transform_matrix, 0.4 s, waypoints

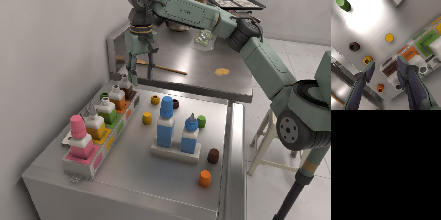R 716 -104 145, 0 0 -100, 67 74 0, 50. Base. Camera 466 581 538, 19 -79 -58, -96 -26 5
matrix: -0.744 0.669 0.000 0.716 0.669 0.744 0.002 -0.104 0.001 0.001 -1.000 0.145; gripper: 0.050
base: 0.000 0.000 0.000

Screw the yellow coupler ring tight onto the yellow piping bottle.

matrix: -0.860 0.510 -0.002 0.695 0.510 0.860 -0.002 -0.170 0.001 -0.003 -1.000 0.104
